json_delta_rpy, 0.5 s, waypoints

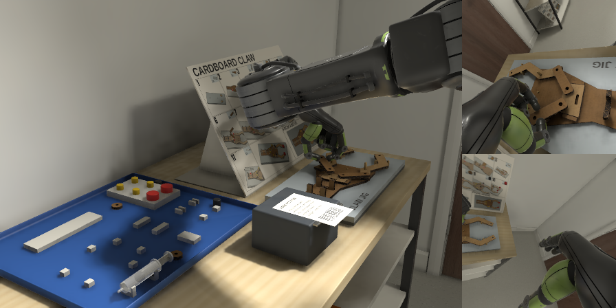R 381 -140 362, 0 0 -100, 100 0 0, 96, tips 15 -12 123, 21 106 124, 4 106 125, -13 107 122, -28 104 102. L 524 153 46, -4 6 -100, 7 100 5, 7, tips 18 -31 107, 18 -61 109, 7 -45 65, -10 -42 57, -21 -41 52. Base. Camera -465 675 450, 90 -28 -33, -29 -96 0

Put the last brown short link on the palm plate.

{"right": {"position": {"x": -0.3, "y": 0.7, "z": 0.2}}, "left": {"position": {"x": -0.1, "y": 0.5, "z": -7.6}, "rotation": {"roll": 0.0, "pitch": -0.2, "yaw": 0.2}, "grip": 0.00, "thumb": {"thumb_x": -0.3, "thumb_y": -2.5, "thumb_z": -2.5}, "index": {"index_x": 0.9, "index_y": 5.0, "index_z": -2.7}, "middle": {"middle_x": 0.0, "middle_y": -0.1, "middle_z": 0.0}, "ring": {"ring_x": -0.3, "ring_y": 0.1, "ring_z": 0.5}, "little": {"little_x": 0.9, "little_y": 0.8, "little_z": 0.6}}, "base": {"forward": 0.0, "left": 0.1, "turn_left": 0.0}}
